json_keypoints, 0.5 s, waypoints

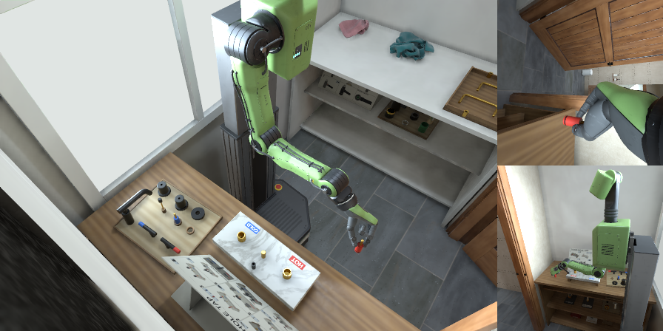R 575 -188 180, 43 -52 -74, 71 70 -8, 6, tips 15 32 124, 15 61 125, 7 45 63, -10 43 56. Camera 672 -727 1160, -46 41 -79, 70 72 -3
{"arm": {"points": [523.2, -125.4, 268.2, 565.7, -196.9, 180.7, 584.2, -178.7, 178.6], "thumb": [15.0, 32.0, 124.0], "index": [15.4, 61.3, 125.0], "middle": [6.7, 44.8, 62.5], "ring": [-9.9, 42.8, 55.9]}}

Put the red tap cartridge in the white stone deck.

{"arm": {"points": [469.9, -260.2, 269.1, 494.4, -338.9, 181.3, 511.8, -329.2, 179.8], "thumb": [15.6, 39.8, 121.9], "index": [16.5, 52.9, 122.3], "middle": [6.7, 44.8, 62.9], "ring": [-9.8, 42.0, 56.5]}}
